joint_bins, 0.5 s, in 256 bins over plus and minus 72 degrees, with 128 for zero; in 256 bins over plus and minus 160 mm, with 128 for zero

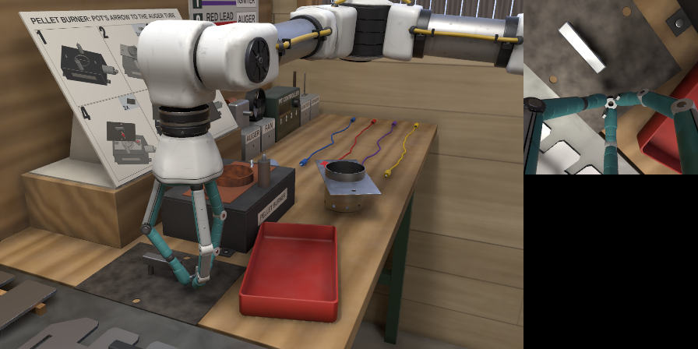R joints 101 -1 -93 91 95 -87 -113, 520 196 890, 0 0 -100, -90 -43 0, 9, tips 0 -11 198, 10 6 198, -7 4 198. Torso joints 279. Base. Camera 168 625 1236, 47 -81 -34, -87 -50 0

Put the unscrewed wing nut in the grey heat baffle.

127 128 126 128 127 130 128 18 128 116 132 144 138 135 114 135 134 129 128 128 128
